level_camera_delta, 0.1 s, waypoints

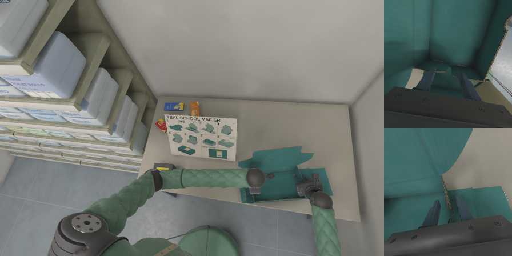R 333 1269 260, -12 73 68, 99 1 16, 38. L 84 1239 227, 0 100 5, 1 5 -100, 58. Base. Camera 1325, -17 89 42, 98 19 0

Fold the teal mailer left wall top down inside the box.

R500525485462512494500 L500504498501500501501 B500500500
